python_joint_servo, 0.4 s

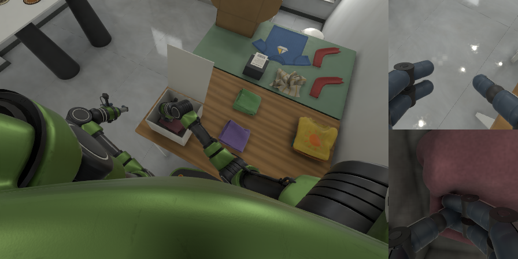R joints -47 11 88 25 -52 148, 428 219 34, 7 20 -98, -31 -93 -21, 0, tips 0 0 141, 12 -2 143, -12 -3 144. L joints 55 -10 124 50 -104 46, 409 458 135, 63 27 -73, 22 -96 -17, 40, tips 0 29 146, 12 -28 146, -12 -28 147. Torso joints 621. Base. Camera 87 10 821, 35 5 -93, 15 -99 0
right.servo_j([-0.816, 0.190, 1.536, 0.430, -0.907, 2.588])
right.gripper.move(0.000)
right.move_thumb(0.000, 0.000, 0.141)
right.move_index(0.012, -0.002, 0.143)
right.move_middle(-0.012, -0.003, 0.144)
left.servo_j([0.955, -0.182, 2.164, 0.874, -1.817, 0.806])
left.gripper.move(0.040)
left.move_thumb(0.000, 0.029, 0.146)
left.move_index(0.012, -0.028, 0.146)
left.move_middle(-0.012, -0.028, 0.147)
torso.move(0.621)
base.move(0.000, 0.000, 0.000)

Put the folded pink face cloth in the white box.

right.servo_j([-0.841, 0.178, 1.550, 0.430, -0.914, 2.569])
right.move_thumb(0.000, 0.021, 0.127)
right.move_index(0.012, -0.020, 0.133)
right.move_middle(-0.012, -0.022, 0.132)
